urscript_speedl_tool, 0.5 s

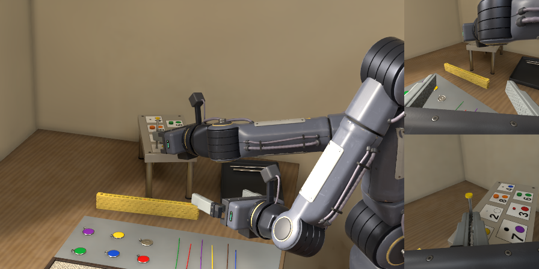R -63 604 1421, -62 28 73, 76 0 65, 4. L 76 620 1163, -53 17 83, 85 15 51, 110. Camera 760, 2 39 92, 100 -6 0

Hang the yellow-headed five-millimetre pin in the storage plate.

speedl(in_tool([-0.023, 0.000, 0.007, 0.00, 0.00, 0.00]), a=5) # right
rq_move(255) # right
speedl(in_tool([0.000, 0.000, 0.000, 0.00, 0.00, 0.00]), a=5) # left
rq_move(0) # left
